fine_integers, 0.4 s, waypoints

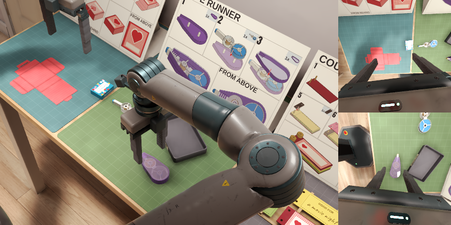R 501 -129 87, -1 0 -100, 97 -25 -1, 64. L 630 257 175, 0 0 -100, 0 -100 0, 128. Base. Camera -16 -537 999, 54 37 -76, 58 -81 2
50092,-12867,8735,-24812,-19263,126,6404,63007,25727,17540,-31414,0,42,12800,0,0,0

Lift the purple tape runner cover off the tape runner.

50113,-12713,6893,-24870,-19199,12,6405,63008,25698,17545,-31412,-1,29,12800,-7,-12,6
